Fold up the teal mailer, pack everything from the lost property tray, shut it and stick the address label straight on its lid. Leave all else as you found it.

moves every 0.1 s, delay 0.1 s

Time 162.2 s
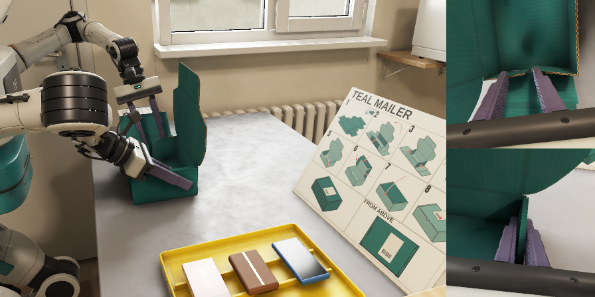C523 R481616466576559527533500406010e450540385 L451607518527595487409520464044e382533581

hold
hold
hold
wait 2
R501503503501499499500
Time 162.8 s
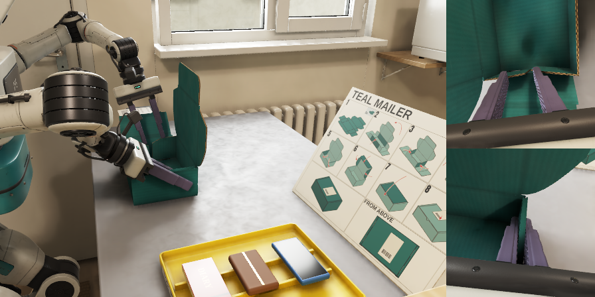C523 R481616466576559526532500405009e450540386 L451607518527595487409520464044e382533581

R502506503501499497500
R502507503501500497500
R501509502501500499500
R500510501501500499500
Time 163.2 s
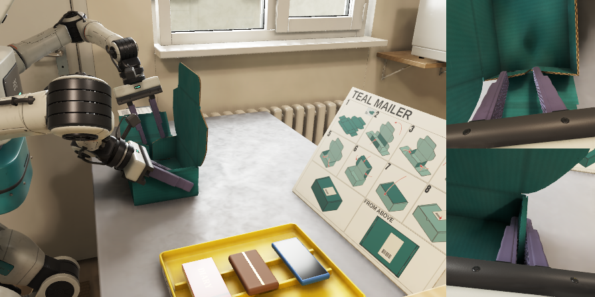C523 R481617466578556527533500406009e450542387 L451607518527595487409521464044e382533581

R500511501501500499500
R500513501501500498500e504508507
R500514501
R500514500
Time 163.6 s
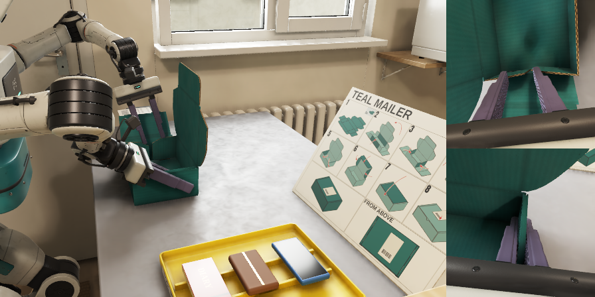C523 R481618466578556527533500406010e451542387 L451607518527595487409521464044e382533581

hold
hold
hold
R501513501e504507514
